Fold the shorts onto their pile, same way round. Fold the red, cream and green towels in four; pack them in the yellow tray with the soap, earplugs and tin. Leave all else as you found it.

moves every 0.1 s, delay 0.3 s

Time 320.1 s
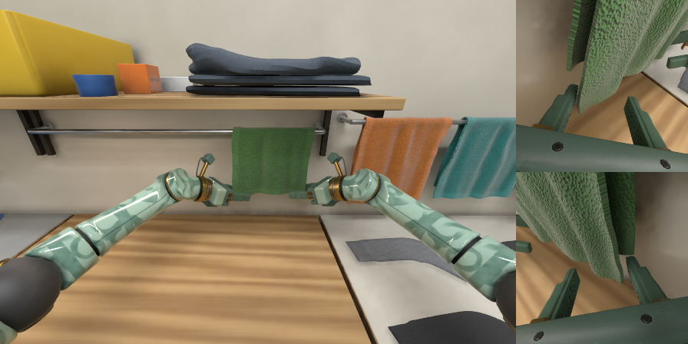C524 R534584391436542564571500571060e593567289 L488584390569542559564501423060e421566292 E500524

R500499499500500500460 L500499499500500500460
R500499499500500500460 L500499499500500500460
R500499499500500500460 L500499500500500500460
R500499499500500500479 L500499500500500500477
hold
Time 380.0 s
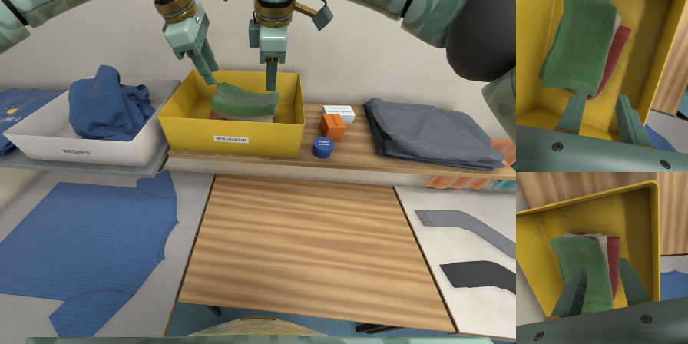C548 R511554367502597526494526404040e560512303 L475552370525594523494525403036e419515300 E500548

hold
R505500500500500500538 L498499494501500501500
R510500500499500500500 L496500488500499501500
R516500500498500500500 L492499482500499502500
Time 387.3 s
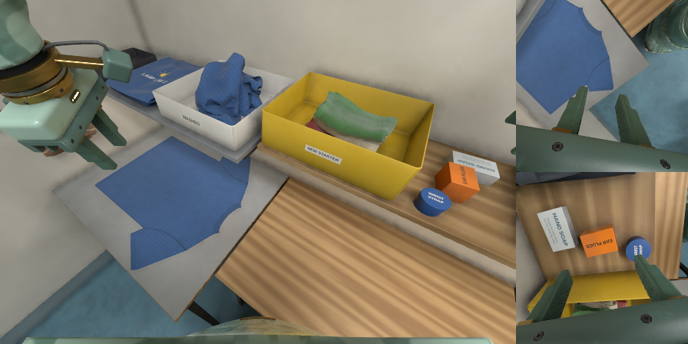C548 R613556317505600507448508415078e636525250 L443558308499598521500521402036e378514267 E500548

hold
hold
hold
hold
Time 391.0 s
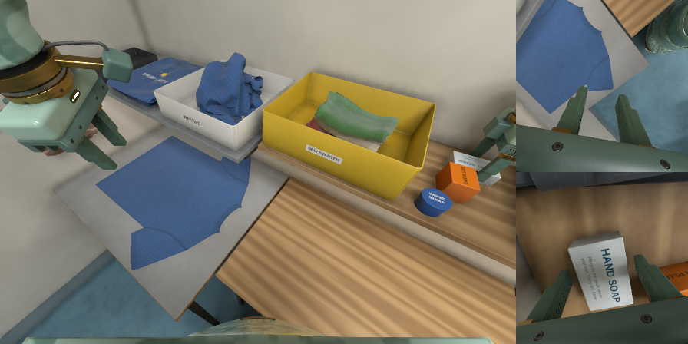C548 R638594333499600500450499414078e634534261 L443558308499598521500521402036e378514267 E500548

hold
R500499500500500500497
R500499499500500500496
hold
R500500499500500500497
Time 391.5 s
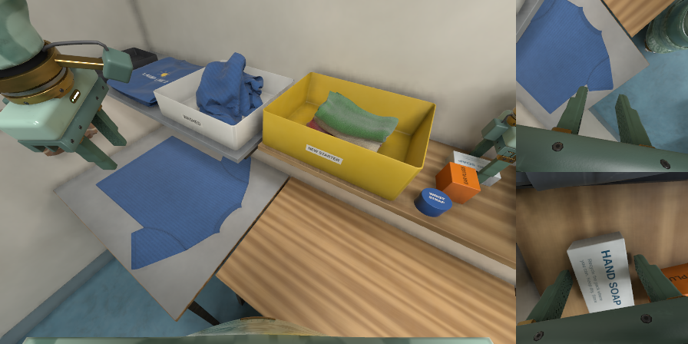C548 R638594333499600500450499414077e634534261 L443558308499598521500521402036e378514268 E500548

hold
R500500500500500500497
hold
R500499500500500500497
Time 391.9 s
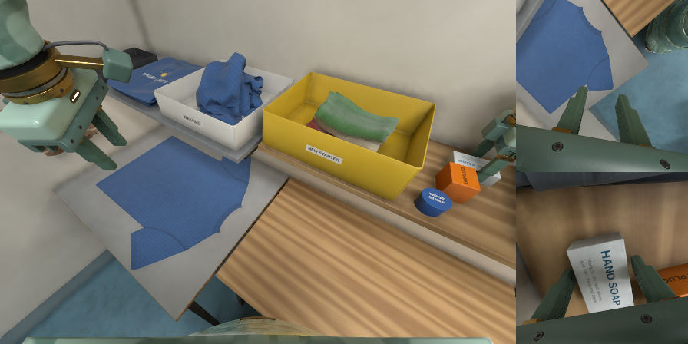C548 R638594333499600500450499414071e634534261 L443558308499598521500521402036e378514268 E500548

hold
R500499500500500500497
hold
R499500499500500500497
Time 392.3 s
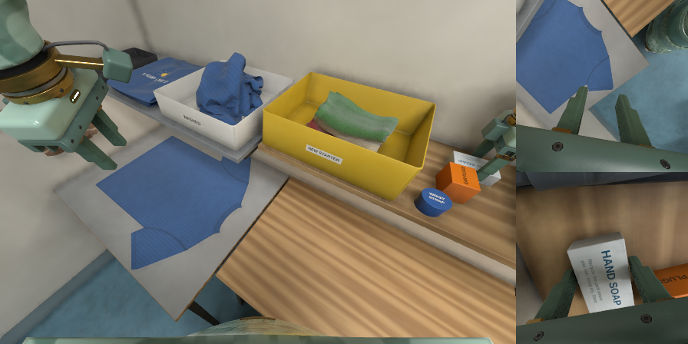C548 R638594333499600500450499414065e634534261 L443558308499598521500521402036e378514267 E500548

hold
R500500499500500500497
hold
hold
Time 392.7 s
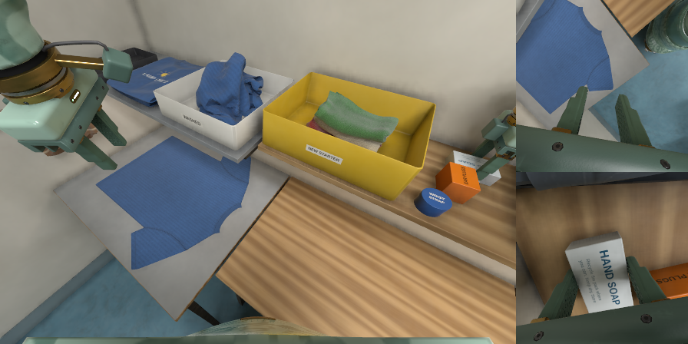C548 R638594333499600500450499414059e634534261 L443558308499598521500521402036e378514267 E500548

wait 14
R500495500
R500489500
R500481500501500499500
R499476499
R498472498
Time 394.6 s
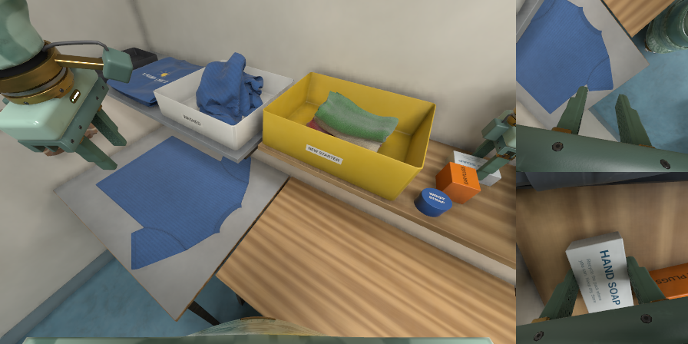C548 R638593333499600500450499414058e634534261 L443558308499598521500521402036e378514267 E500548

R498469499e498486501
R497469499500499499500
R494470499500496499500
R488470499499494500500
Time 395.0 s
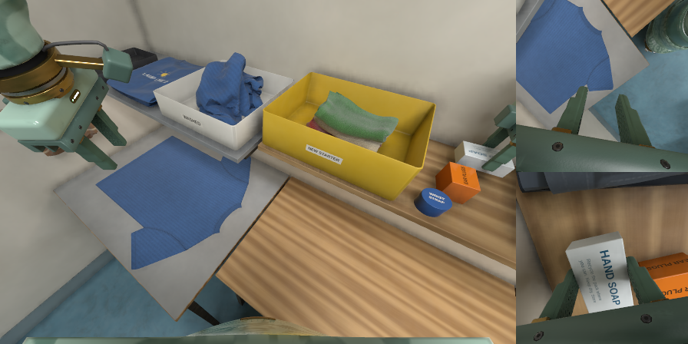C548 R637583333500600501450501414058e634530261 L443558308499598521500521402036e378514268 E500548

R482470499499492500500
R477473499500492500500
R475477499500492500500
R475483499500491500500
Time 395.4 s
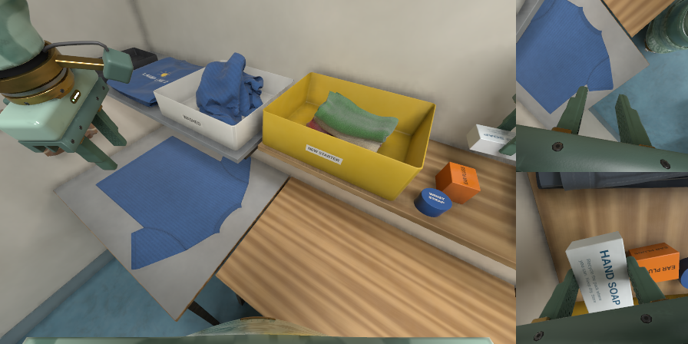C548 R634570333500600500455500411058e632524261 L443558308499598521500521402036e378514268 E500548

R475490500500490500500
R474494502500489500500
R472496502500488500500
R470497503500488500500
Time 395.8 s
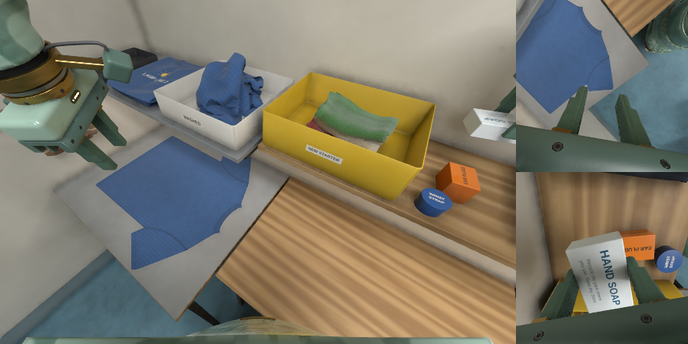C548 R623561333500600501467501406058e631521263 L443558308499598521500521402036e378514268 E500548

R469497503500487500500
R469497504500487500500
R468497505500487500500
R468498505500488501500
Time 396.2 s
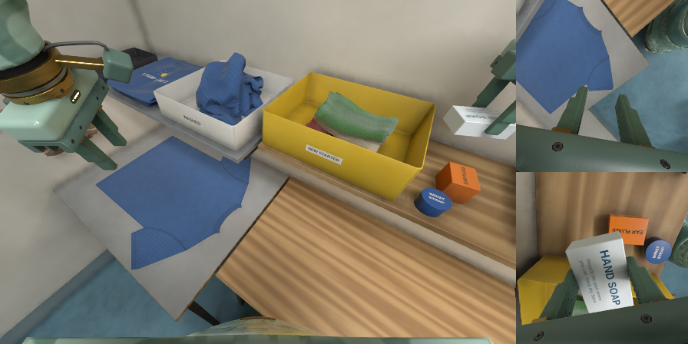C548 R611560334501600501484501401058e629519266 L443558308499598521500521402036e378514268 E500548

R466498506500487501500
R466498506500487500500
R467498507500488500500
R468498508500488500500
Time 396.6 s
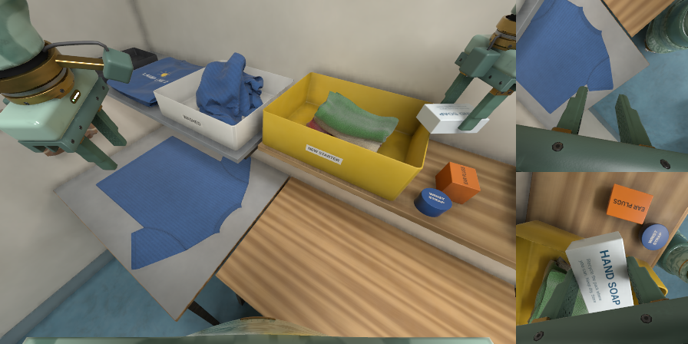C548 R597559337500600501503501400058e625517272 L443558308499598521500521402036e378514267 E500548

R469499508500487500500e484492515
R470500508500487500500
R471499509500488501500
R470499510500488501500
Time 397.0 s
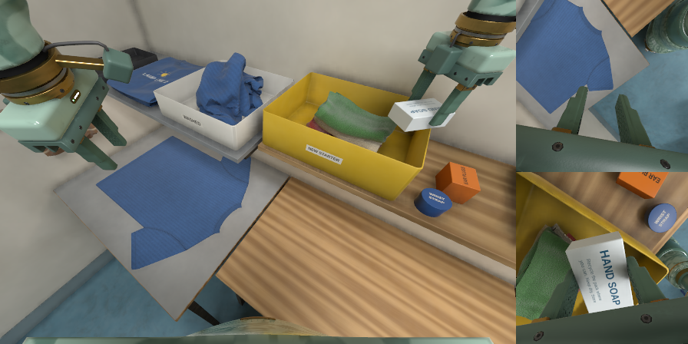C548 R583558340501600501522500402058e618515279 L443558308499598521500521402036e378514268 E500548

R471500510500488500500
R470500510500487500500
R470500510500487500500
R470501510501487500500
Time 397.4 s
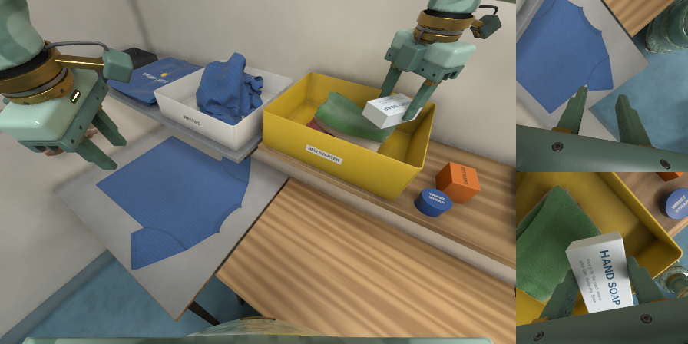C548 R570559345500600500540500408058e610513286 L443558308499598521500521402036e378514268 E500548

R470501511501487501500
R471501512500488501500
R472501512500488500500
R473501513500487500500
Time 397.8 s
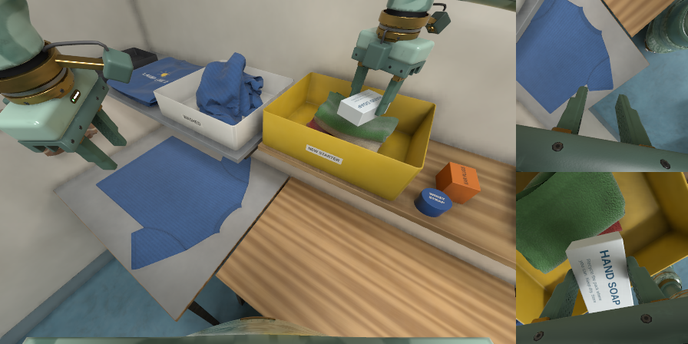C548 R558559349500600501557500418058e600512293 L443558308499598521500521402036e378514267 E500548

R473502513501488500500
R474504513501489500500
R474506514500490500500
R477507513500492500500
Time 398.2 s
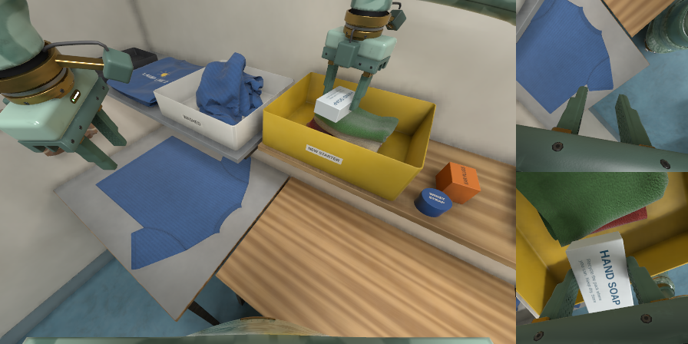C548 R546560355500600500571500430058e588512298 L443558308499598521500521402036e378514267 E500548

R480508511501494500500
R486507508501496500500
R491504506500497501500
R496501503
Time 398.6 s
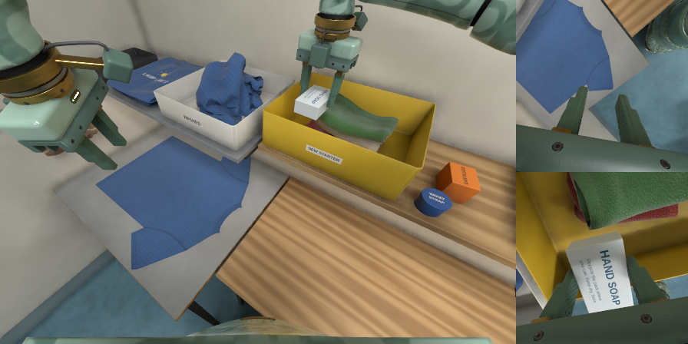C548 R535563361500600500580500440058e576515302 L443558308499598521500521402036e378514267 E500548

R499500500
R500499499501500500500
R500499499
hold
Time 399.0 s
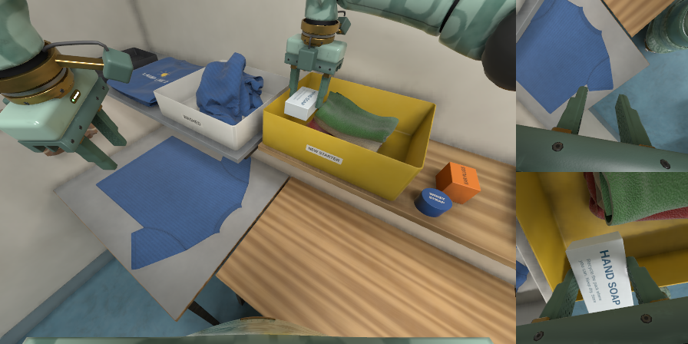C548 R532565363499600500582500443058e573516304 L443558308499598521500521402036e378514267 E500548

R500500500
R499503500
R498507500
R496512500499500499500
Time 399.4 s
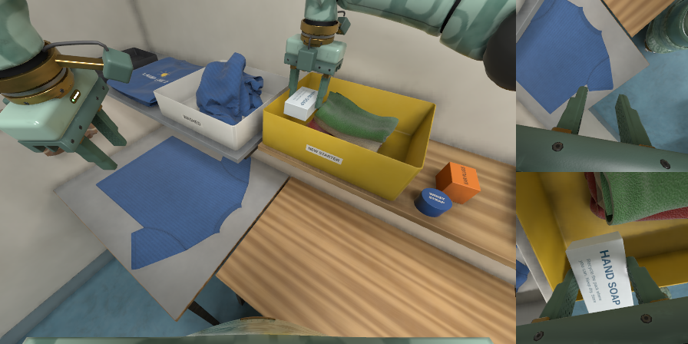C548 R531565363499600501582501443058e573516304 L443558308499598521500521402036e378514267 E500548

R495515500
R496517500
R498518500
R500518500
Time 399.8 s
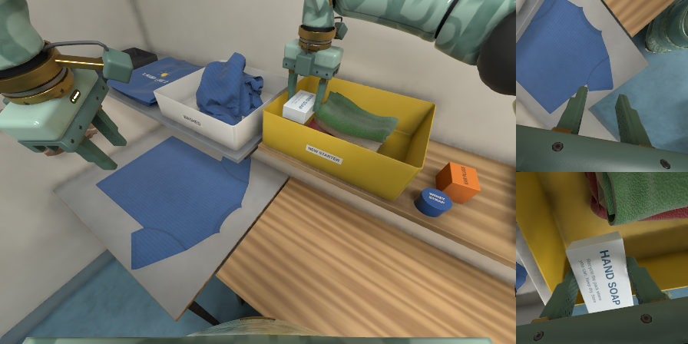C548 R530569363500600500582500443058e572518305 L443558308499598521500521402036e378514267 E500548

R500519500
R499518500
R499519499
R499519499
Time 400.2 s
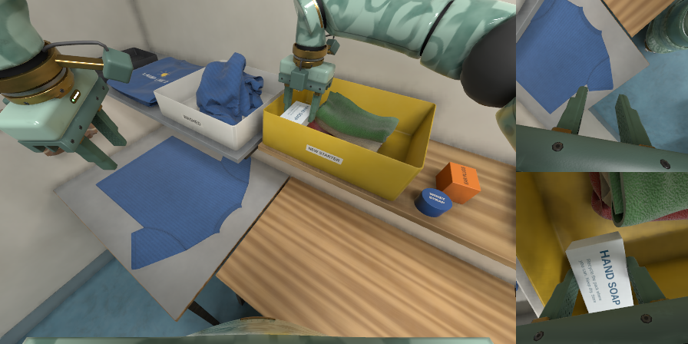C548 R529577363501600500582499443058e572523306 L443558308499598521500521402036e378514267 E500548

R500518499
R501514500
R501509500
R500505499
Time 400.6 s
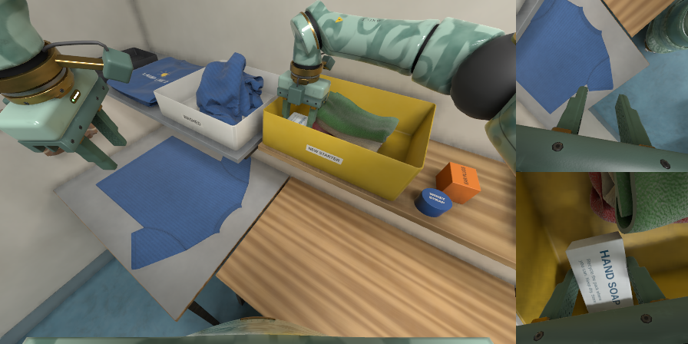C548 R529586363501600500582499443058e573528306 L443558308499598521500521402036e378514267 E500548

hold
R500499499
hold
R500499500
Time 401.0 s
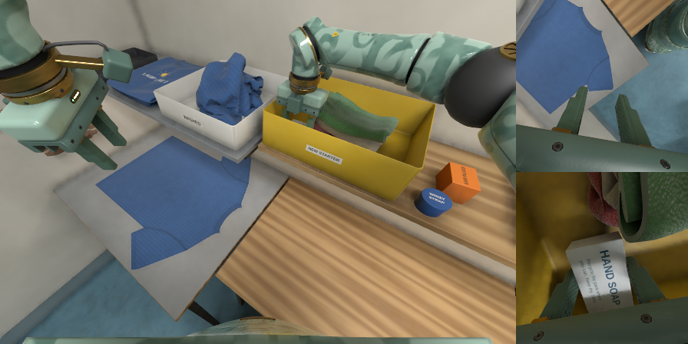C548 R529589363501600500582499443058e573529306 L443558308499598521500521402036e378514267 E500548

R500501500
R500503499
R500504499
R500504499
R500504500
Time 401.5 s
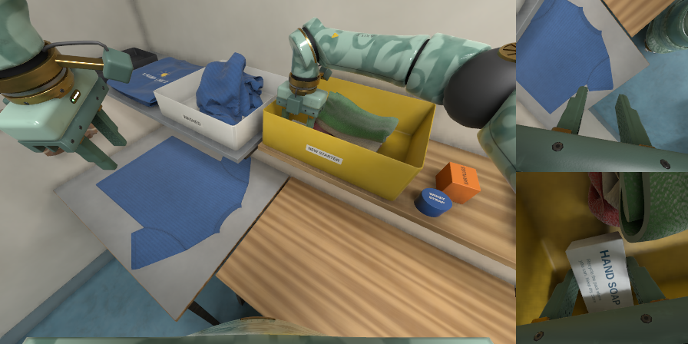C548 R529590364501600500582499443058e573530307 L443558308499598521500521402036e378514267 E500548

R500504500
R500504499
R500503499
R500503499
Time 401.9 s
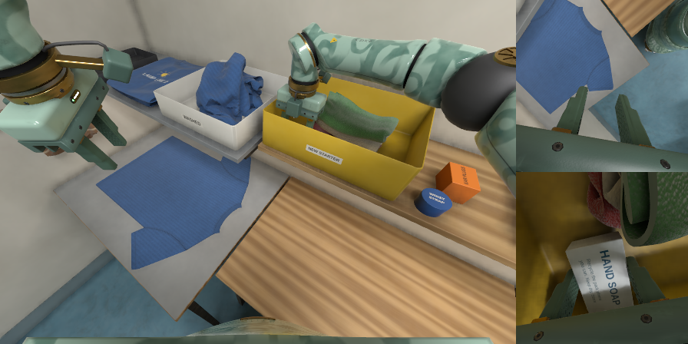C548 R529592364501600500582499443058e573531307 L443558308499598521500521402036e378514267 E500548

R500504500
R500499500
hold
R500499500
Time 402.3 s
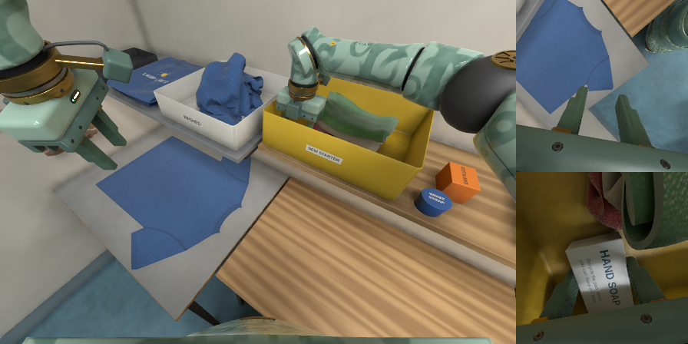C548 R529593364501600500582500443058e573532307 L443558309499598521500521402036e378514268 E500548

hold
hold
hold
R500500499500500500516
hold
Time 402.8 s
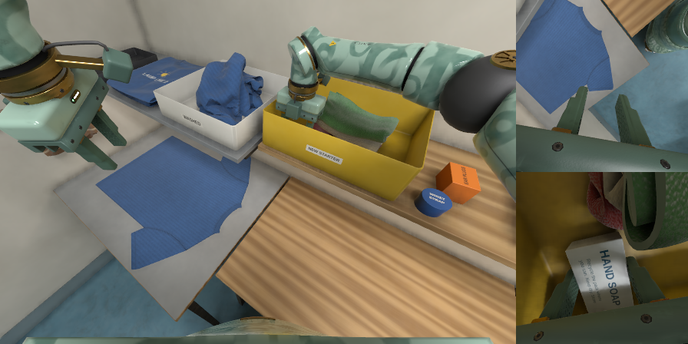C548 R529593364501600500582499443058e573531307 L443558308499598521500521402036e378514268 E500548

hold
hold
hold
hold
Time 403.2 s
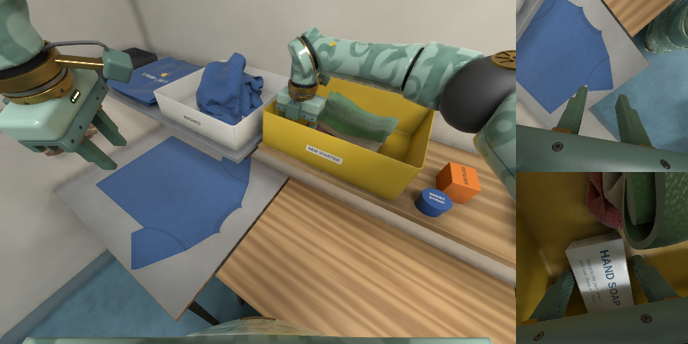C548 R529593363501600500582499443074e573531307 L443558308499598521500521402036e378514267 E500548

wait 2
R500494500500499501500
R500486500
R501477500
R501471499
R500468499
R500468499
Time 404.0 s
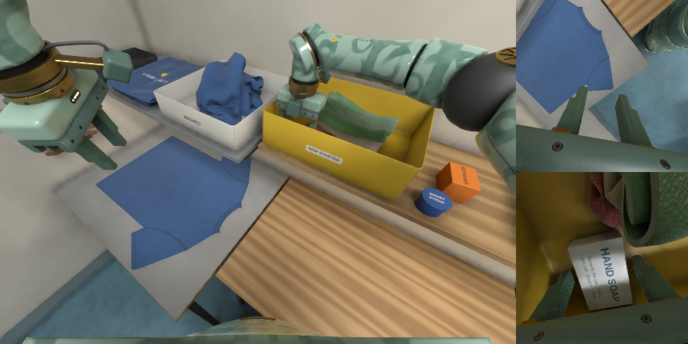C548 R529590364500600500583500444074e573530307 L443558308499598521500521402036e378514267 E500548

R502468498
R504469497
R504475497
R503482498
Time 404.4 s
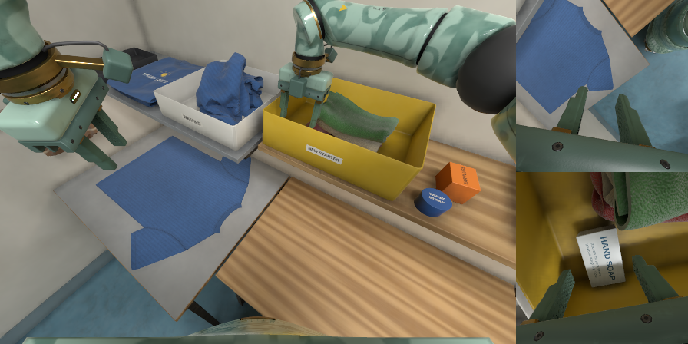C548 R529576364500600500583500444074e572521305 L443558308499598521500521402036e378514267 E500548

hold
R500497499
hold
hold
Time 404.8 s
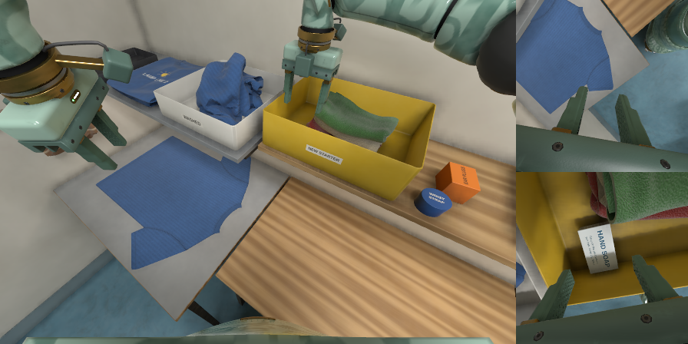C548 R531566363499600500583500444074e573516304 L443558308499598521500521402036e378514268 E500548

R505499497500502500518
R509497494500504500500
R516495491501506500500
R520494488500507500500
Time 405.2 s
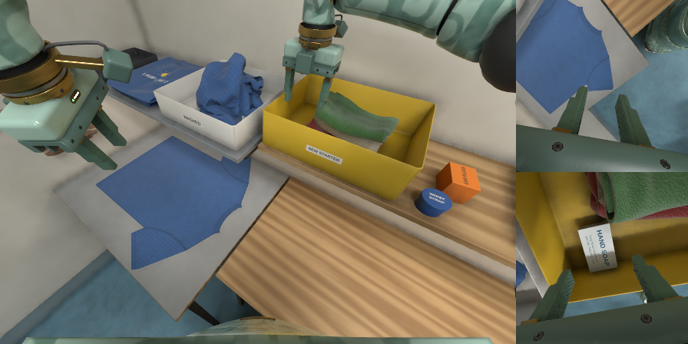C548 R531566362500600500582500443079e574516304 L443558308499598521500521402036e378514267 E500548

R525493485500509500500
R528493484500511499500
R529495483500512499500
R528496484500513500500
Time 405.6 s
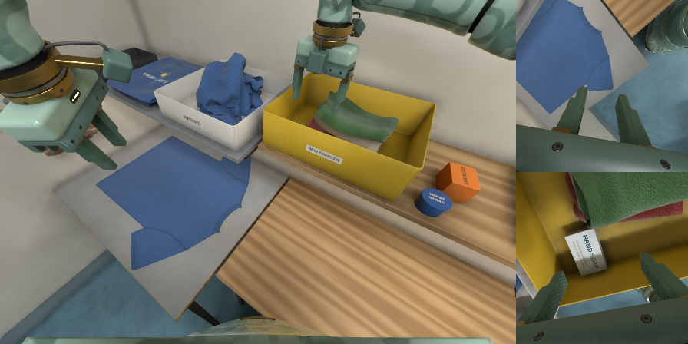C548 R539564358499600500576501435092e584514301 L443558308499598521500521402036e378514267 E500548

R528497484499514500500
R528498484499514500500
R528498485500514500500
R528498485500514500500
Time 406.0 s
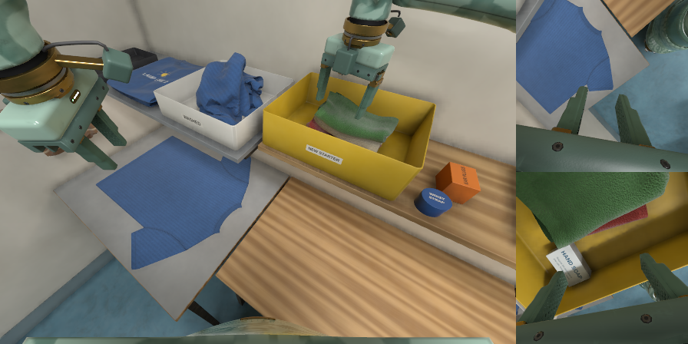C548 R551562351500600501562501421092e597513295 L443558308499598521500521402036e378514267 E500548

R528499485499515500500
R527499485499515500500
R527499486500514500500
R527498486500514499500
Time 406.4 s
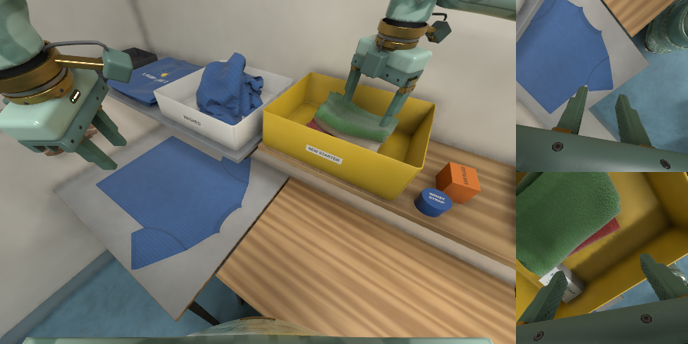C548 R563562345500600501544501410092e608514288 L443558308499598521500521402036e378514268 E500548

R527499486499514499500
R527499486499515500500
R527499487500515500500
R528500487500515500500
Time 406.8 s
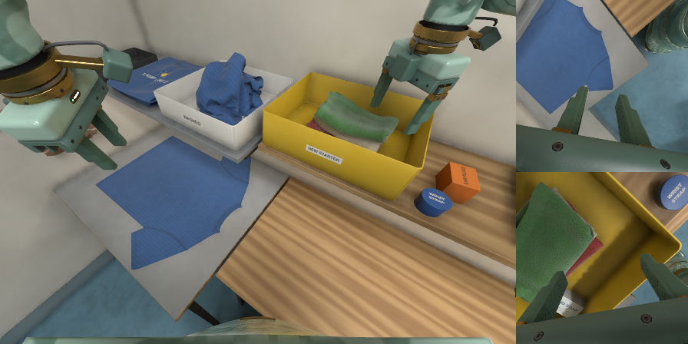C548 R575561339500600500523500403092e617515281 L443558308499598521500521402036e378514267 E500548

R528501487500514500500
R530501487500514500500
R530502487500514500500
R530503487500515500500
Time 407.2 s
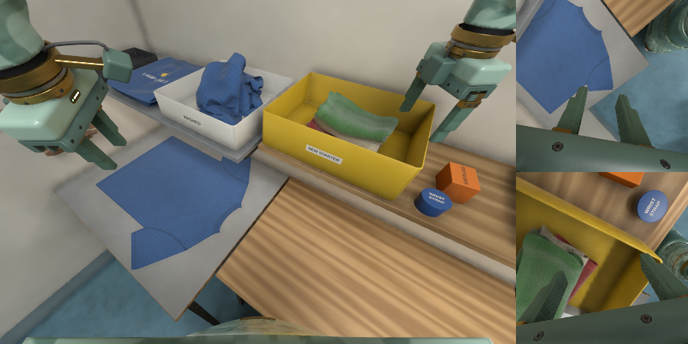C548 R587561333500600501501501400092e625518272 L443558308499598521500521402036e378514267 E500548

R530504488499515499500
R528505489499514499500
R526507489500514500500
R523508490500514500500
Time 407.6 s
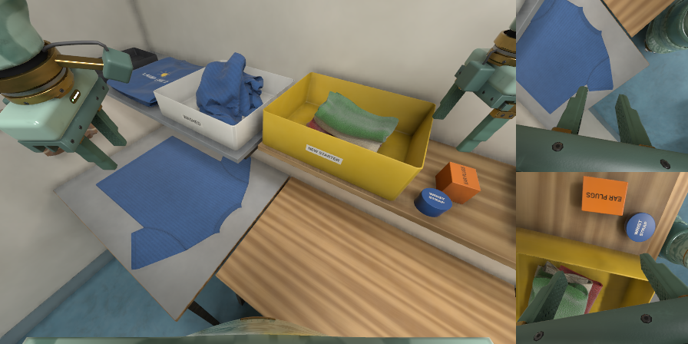C548 R600563328500600500480500402092e631521264 L443558308499598521500521402036e378514268 E500548

R521511491500512500500
R517514492500510500500
R513520494500507500500
R510523495500505500500
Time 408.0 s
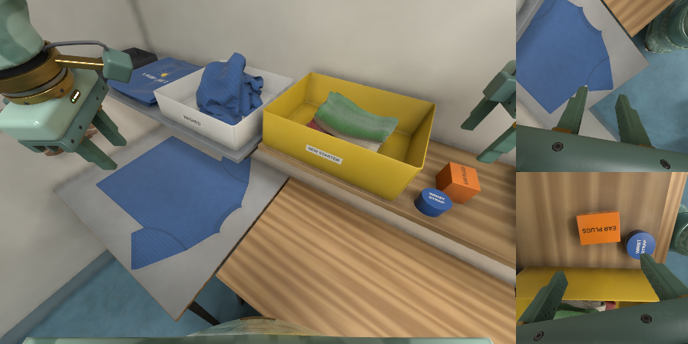C548 R610566323500600500461500408092e635526257 L443558308499598521500521402036e378514268 E500548

R507520496500503500500
R504514498500502500500
R502507499
hold
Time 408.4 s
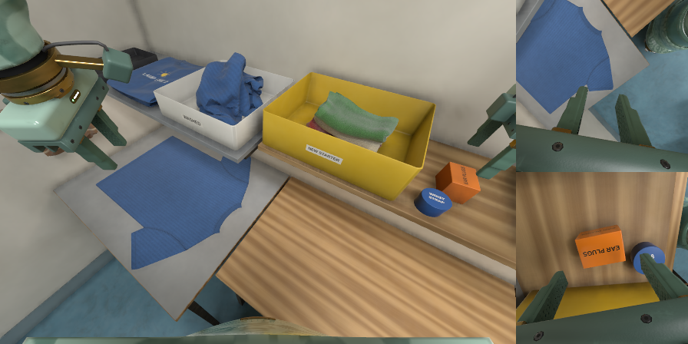C548 R615575321500600500453500412092e637530253 L443558308499598521500521402036e378514267 E500548

hold
R501508499
R502517499
R502521499
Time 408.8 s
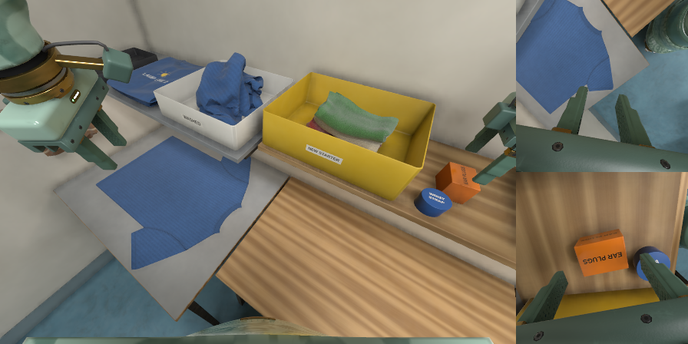C548 R616577321500600500452500412092e637531252 L443558308499598521500521402036e378514268 E500548

R502520499
R501520498
R501518498
R501511499
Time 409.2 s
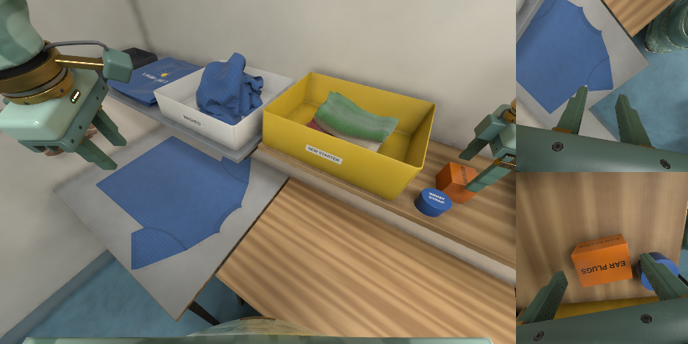C548 R616585321500600500452500412092e637533252 L443558308499598521500521402036e378514268 E500548

hold
R500500500
hold
R500500499500500500497
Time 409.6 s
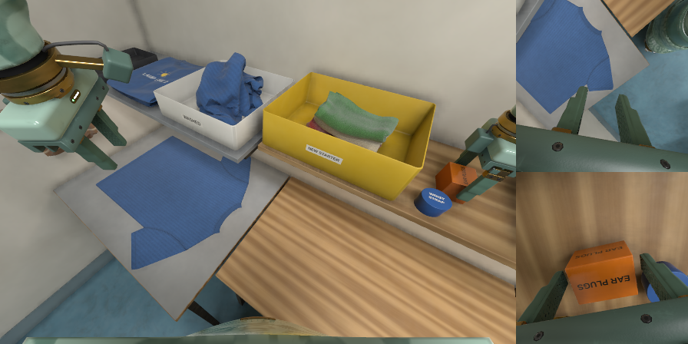C548 R617590320500600500452500412092e638535251 L443558308499598521500521402036e378514268 E500548

R500500499500500500496
hold
R500499500500500500497
hold
R500499500500500500497
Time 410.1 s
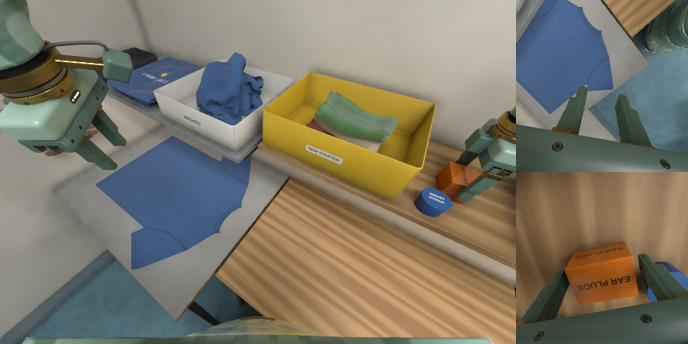C548 R617591320500600500452500412088e638535251 L443558308499598521500521402036e378514268 E500548

hold
R500500500500500500497
hold
R499500499500500500497
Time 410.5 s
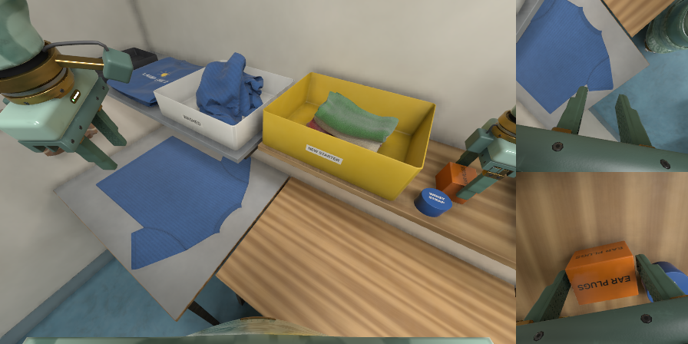C548 R617590320500600500452500412082e638535251 L443558308499598521500521402036e378514268 E500548

hold
R500499500500500500497
hold
R500500500500500500497
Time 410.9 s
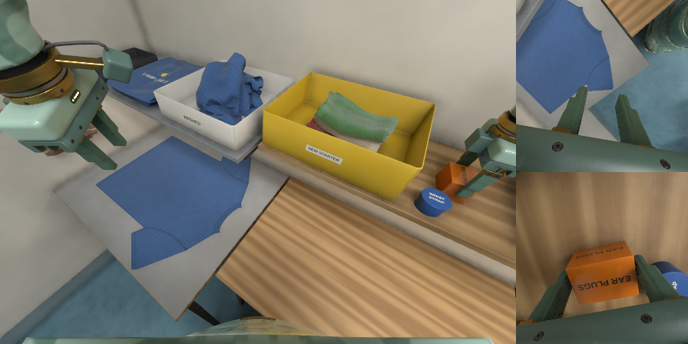C548 R617591320500600500452500412076e638535251 L443558308499598521500521402036e378514267 E500548

hold
R500500499500500500497
hold
hold
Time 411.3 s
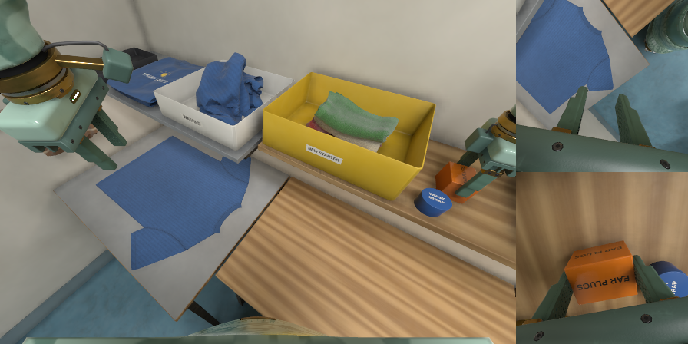C548 R617591320500600500452500412070e638535251 L443558308499598521500521402036e378514268 E500548

hold
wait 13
R500494500
R500489500
R500482500
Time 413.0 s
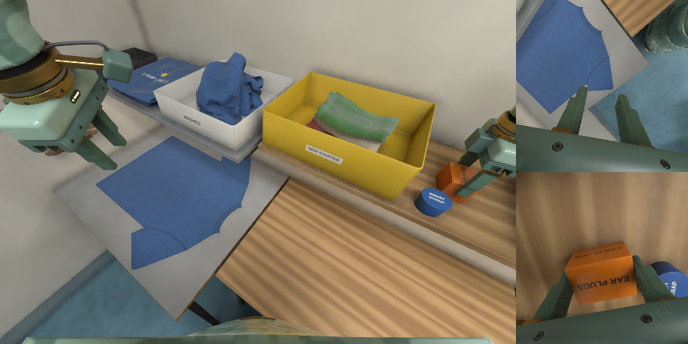C548 R617591320500600500452500412069e638535251 L443558308499598521500521402036e378514268 E500548

R499477499501500499500
R499472499
R499470499
R498471500500497500500e498488502
